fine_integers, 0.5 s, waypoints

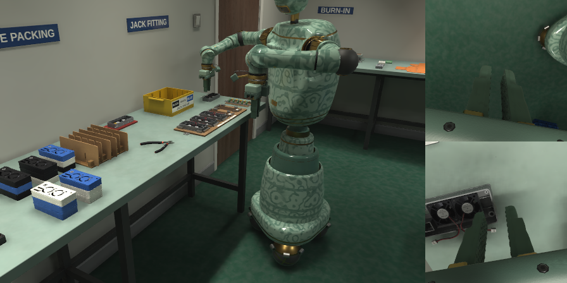R 382 -436 78, 1 0 -100, 72 69 0, 23. L 442 410 193, 1 0 -100, -72 -70 -1, 13. Base. Camera 964 1567 607, -27 -88 -38, -96 29 0
38194,-43619,7828,12297,28825,-26,2287,44151,41022,19327,-28913,12201,-107,1348,0,0,0

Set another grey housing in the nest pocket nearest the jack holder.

37999,-44128,2624,12169,28888,-32,1762,44160,41021,19322,-28913,12200,-103,1348,0,2,0
